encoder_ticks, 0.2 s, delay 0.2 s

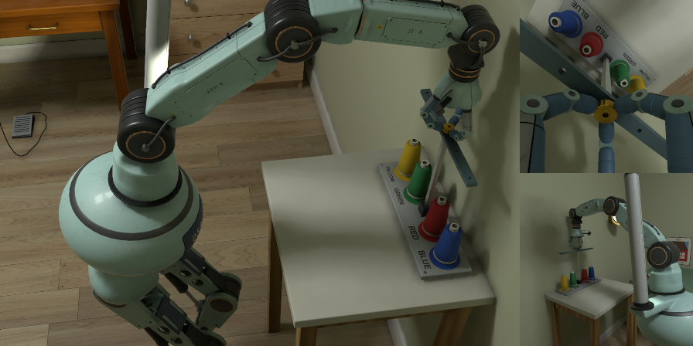R joints -15 37 54 -2 81 -107, 590 156 280, 0 0 -100, -54 84 0, 20, tips 0 -20 132, 16 9 132, -15 9 132. Torso joints 251. Base. Camera 405 -953 1198, -14 69 -71, 98 20 0
1877,2465,2662,2021,2965,829,20,0,-20,132,16,9,132,-15,9,132,251,0,0,2048

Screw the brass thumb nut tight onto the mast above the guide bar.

1877,2464,2663,2020,2966,1406,6,0,-14,129,8,5,127,-8,4,127,251,0,0,2048
